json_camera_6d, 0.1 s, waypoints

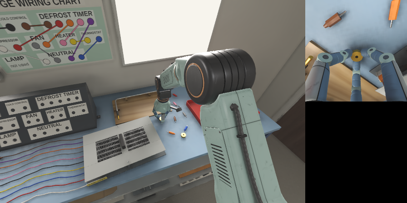R 51 97 787, -1 72 69, -83 38 -41, 19, tips 0 -17 146, 17 10 147, -14 9 146. Base. Camera 633, 0 -72 -69
{"arm": {"position": [0.051, 0.097, 0.787], "rotation": [0.559, 0.576, -0.597, -0.829, 0.382, -0.408], "gripper": 0.019, "thumb": [0.000, -0.017, 0.146], "index": [0.017, 0.010, 0.147], "middle": [-0.014, 0.009, 0.146]}, "base": [0.000, 0.000, 0.000]}

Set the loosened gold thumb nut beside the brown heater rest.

{"arm": {"position": [0.051, 0.099, 0.789], "rotation": [0.559, 0.579, -0.593, -0.829, 0.384, -0.407], "gripper": 0.005, "thumb": [0.001, -0.008, 0.143], "index": [0.002, 0.001, 0.139], "middle": [-0.003, 0.004, 0.141]}, "base": [0.000, 0.001, 0.000]}
